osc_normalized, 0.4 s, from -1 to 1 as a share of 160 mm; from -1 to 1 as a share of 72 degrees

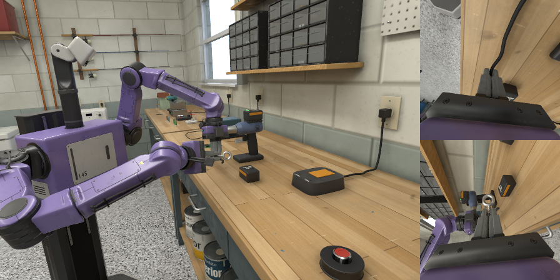R 586 93 126, 22 94 -25, 17 -29 -94, 6. L 521 247 70, 12 -19 -97, 64 77 -7, 6. Camera 937 -610 383, -44 86 -25, 89 44 -6

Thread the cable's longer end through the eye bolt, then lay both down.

[0.000, 0.000, 0.000, 0.000, 0.000, 0.000, 1.00, 0.058, 0.014, -0.001, -0.004, 0.015, 0.016, 0.99]
